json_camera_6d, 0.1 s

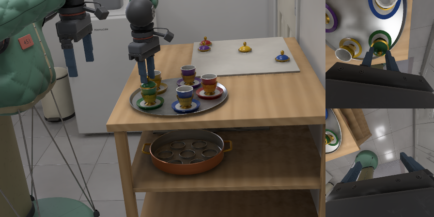R -209 -114 1192, 9 91 40, -20 41 -89, 110. L -48 -100 1476, 9 91 40, -51 39 -77, 34. Base. Camera 594, -9 -91 -40
{"right": {"position": [-0.209, -0.114, 1.192], "rotation": [0.977, -0.004, -0.215, -0.195, 0.406, -0.893], "gripper": 0.110}, "left": {"position": [-0.048, -0.100, 1.476], "rotation": [0.854, 0.136, -0.502, -0.512, 0.391, -0.765], "gripper": 0.034}, "base": [0.000, 0.000, 0.000]}

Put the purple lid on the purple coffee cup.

{"right": {"position": [-0.209, -0.114, 1.192], "rotation": [0.976, -0.005, -0.216, -0.195, 0.406, -0.893], "gripper": 0.110}, "left": {"position": [-0.048, -0.106, 1.473], "rotation": [0.854, 0.136, -0.502, -0.512, 0.390, -0.765], "gripper": 0.034}, "base": [0.000, 0.000, 0.000]}
